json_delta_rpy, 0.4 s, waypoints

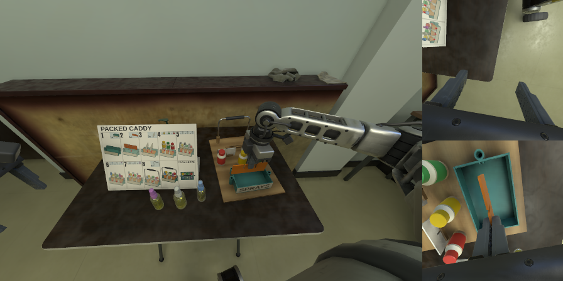R 387 -274 117, 1 5 -100, -99 16 0, 2. L 370 301 242, 0 0 -100, -94 33 0, 75. Base. Head -19 41. Camera 120 -27 527, 71 -25 -66, -33 -95 0

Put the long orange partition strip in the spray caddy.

{"right": {"position": {"x": -2.5, "y": -10.6, "z": -12.0}, "rotation": {"roll": -0.4, "pitch": -0.7, "yaw": -0.1}, "grip": 0.00}, "left": {"rotation": {"roll": -0.3, "pitch": -0.2, "yaw": 0.4}}, "base": {"forward": -0.4, "left": 0.0, "turn_left": 0.0}}
